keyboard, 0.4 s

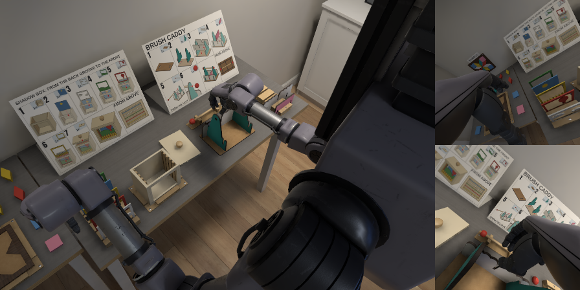R 49 885 868, -6 100 7, -67 -9 73, 20, tips 15 28 124, 22 64 126, 5 63 125, -11 41 61, -27 39 55. L -343 737 347, 0 100 0, 78 0 -63, 96, tips 15 12 123, 26 -105 124, 5 -106 125, -16 -106 122, -40 -102 103. Base. Camera 1828, 4 79 61, 100 -5 0

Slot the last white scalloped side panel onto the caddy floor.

R> d26 r61 w14 ring 0 0 3 little 0 -1 3
